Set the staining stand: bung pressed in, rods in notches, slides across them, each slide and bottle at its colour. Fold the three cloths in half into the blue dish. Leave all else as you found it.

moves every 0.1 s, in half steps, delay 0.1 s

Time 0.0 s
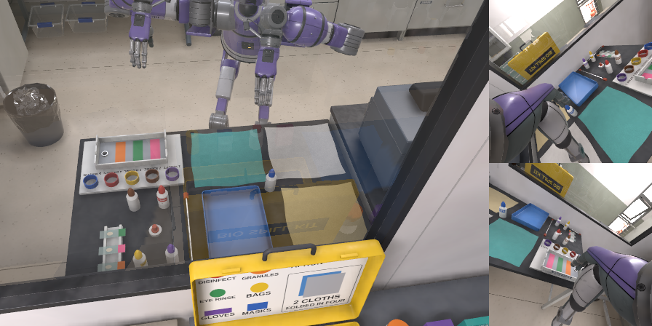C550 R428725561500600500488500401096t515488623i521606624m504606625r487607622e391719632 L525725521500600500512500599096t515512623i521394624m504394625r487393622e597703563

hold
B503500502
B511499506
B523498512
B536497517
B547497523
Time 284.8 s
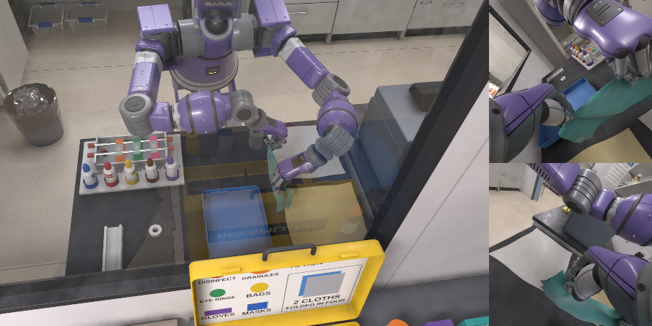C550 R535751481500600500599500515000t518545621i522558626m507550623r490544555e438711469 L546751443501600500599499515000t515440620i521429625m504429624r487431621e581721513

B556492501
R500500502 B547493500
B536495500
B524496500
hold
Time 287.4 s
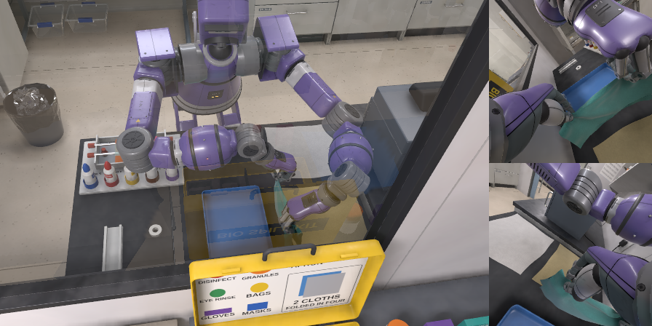C550 R539751451500600500599500516000t518545621i522558626m507550623r490544555e442711439 L550751414501600500599499515000t515440620i522429625m504429624r487431621e585721483

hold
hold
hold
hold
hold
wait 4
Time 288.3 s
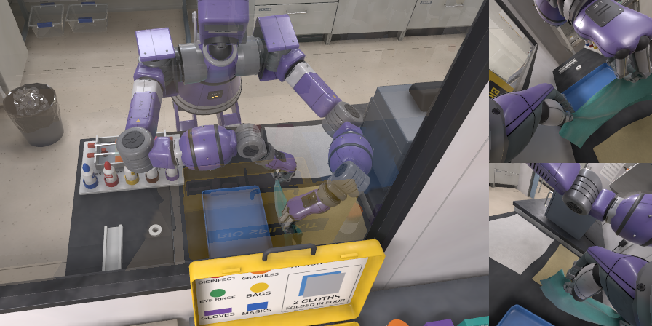C550 R539751451500600500599500516000t518545621i522558626m507550623r490544555e442711439 L550751414501600500599499515000t515440620i522429625m504429624r487431621e585721483

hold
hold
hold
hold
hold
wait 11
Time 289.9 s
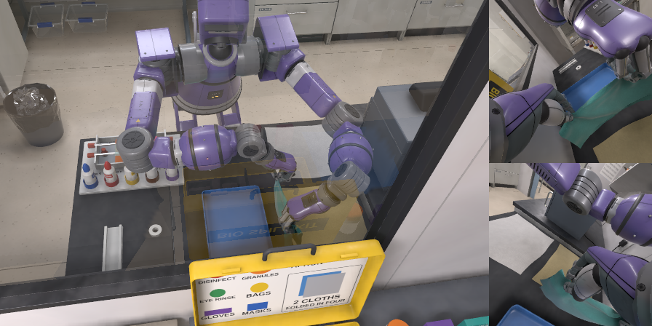C550 R539751451500600500599500516000t518545621i522558626m507550623r490544555e442711439 L550751414501600500599499515000t515440620i522429625m504429624r487431621e585721483

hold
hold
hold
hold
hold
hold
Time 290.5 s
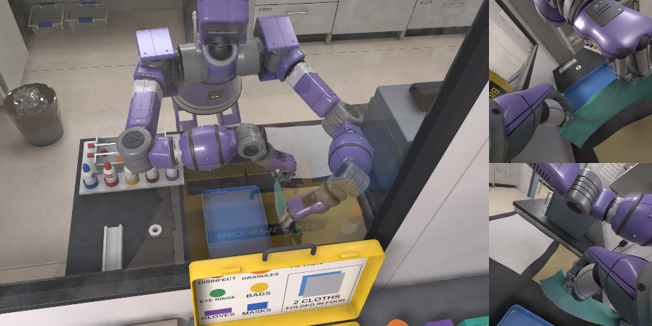C550 R539751451500600500599500516000t518545621i522557626m507550623r490544555e442711439 L550751414501600500599499515000t515440620i522429625m504429624r487431621e585721483

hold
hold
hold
R498504500 L498504500
R494508498 L494508500
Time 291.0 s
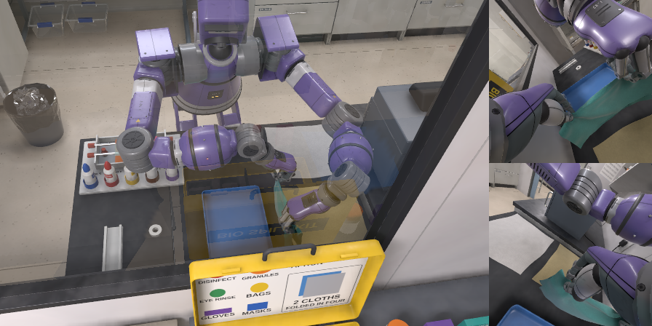C550 R539751451500600500599500516000t518545621i522557626m507550623r490544555e442711439 L550751414501600500599499515000t515440620i522429625m504429624r487431621e585721483

R490512498 L490514498
R488516498 L488516496
R486522498 L486522496
R482526496 L484526498
R480526496 L480526498
